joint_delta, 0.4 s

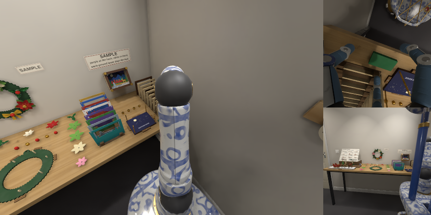R joints 28 20 -13 104 5 57 -122, 400 -276 50, 0 0 -100, 20 98 0, 108, tips 0 -62 146, 54 31 147, -54 31 146. Torso joints 402. Base. Head -38 42. Camera 6 100 613, 59 -46 -67, -61 -79 0

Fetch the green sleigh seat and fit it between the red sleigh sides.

R460497454506516502759499t500500501i500500500m500500500 B500500500
